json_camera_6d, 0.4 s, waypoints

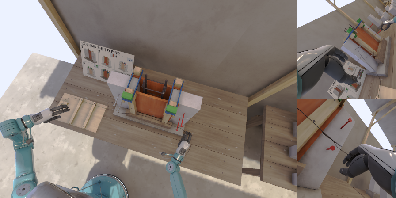R 242 230 1032, 33 -59 73, 40 -62 -68, 17, tips 15 30 124, 21 63 126, 4 62 125. L -464 77 859, 40 -7 92, -76 54 37, 66, tips 15 -6 125, 21 -87 126, 4 -87 126. Base. Camera 1203, 2 -36 -93
{"right": {"position": [0.242, 0.230, 1.032], "rotation": [-0.853, -0.521, -0.031, 0.400, -0.616, -0.679], "gripper": 0.017, "thumb": [0.015, 0.030, 0.124], "index": [0.021, 0.063, 0.126], "middle": [0.004, 0.062, 0.125]}, "left": {"position": [-0.464, 0.077, 0.859], "rotation": [0.520, 0.840, -0.157, -0.757, 0.538, 0.371], "gripper": 0.066, "thumb": [0.015, -0.006, 0.125], "index": [0.021, -0.087, 0.126], "middle": [0.004, -0.087, 0.126]}, "base": [0.000, 0.000, 0.000]}

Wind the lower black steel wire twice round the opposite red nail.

{"right": {"position": [0.234, 0.254, 1.075], "rotation": [-0.800, -0.598, -0.037, 0.457, -0.568, -0.684], "gripper": 0.018, "thumb": [0.015, 0.030, 0.124], "index": [0.021, 0.066, 0.126], "middle": [0.005, 0.061, 0.125]}, "left": {"position": [-0.464, 0.076, 0.859], "rotation": [0.520, 0.840, -0.158, -0.756, 0.538, 0.372], "gripper": 0.066, "thumb": [0.015, -0.005, 0.125], "index": [0.021, -0.087, 0.126], "middle": [0.005, -0.087, 0.126]}, "base": [0.000, 0.000, 0.000]}
